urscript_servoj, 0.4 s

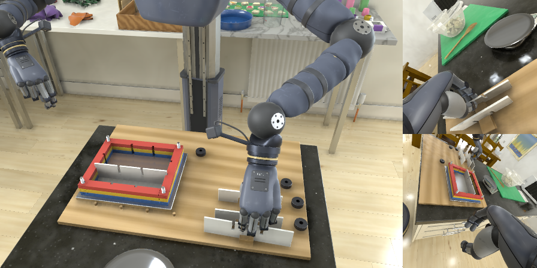R joints 21 62 -29 114 84 -64 -34, 441 -247 145, 0 1 -100, 42 91 1, 28, tips 14 25 124, 24 68 126, 7 68 125, -10 40 66, -22 39 59. L joints 40 59 -59 92 36 -52 54, 576 379 62, 0 0 -100, -98 -21 0, 1, tips 15 -37 125, 24 -53 126, 6 -54 125, -10 -40 66, -21 -39 59. Torso joints 874. Base. Camera 994 454 635, -72 -30 -62, -37 93 -2
servoj([0.3735, 1.0811, -0.5144, 1.9882, 1.4649, -1.1110, -0.5908]) # right
rq_move(181) # right
set_thumb([0.014, 0.025, 0.124]) # right
set_index([0.024, 0.068, 0.126]) # right
set_middle([0.007, 0.068, 0.125]) # right
set_ring([-0.010, 0.040, 0.066]) # right
set_little([-0.022, 0.039, 0.059]) # right
servoj([0.7024, 1.0335, -1.0246, 1.6041, 0.6313, -0.9044, 0.9438]) # left
rq_move(252) # left
set_thumb([0.015, -0.037, 0.125]) # left
set_index([0.024, -0.053, 0.126]) # left
set_middle([0.006, -0.054, 0.125]) # left
set_ring([-0.010, -0.040, 0.066]) # left
set_little([-0.021, -0.039, 0.059]) # left
set_torso([0.874])
set_base([0.000, 0.000, 0.0000])

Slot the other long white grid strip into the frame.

servoj([0.3725, 1.0824, -0.5138, 1.9894, 1.4652, -1.1102, -0.5908]) # right
set_thumb([0.015, 0.024, 0.124]) # right
set_little([-0.021, 0.039, 0.059]) # right
servoj([0.7225, 1.0495, -1.0275, 1.6278, 0.6502, -0.9246, 0.9413]) # left
rq_move(255) # left
set_thumb([0.018, -0.059, 0.115]) # left
set_index([0.021, -0.042, 0.121]) # left
set_middle([0.005, -0.045, 0.120]) # left
set_ring([-0.010, -0.040, 0.061]) # left
set_little([-0.020, -0.039, 0.056]) # left
set_base([0.000, 0.000, -0.0003])
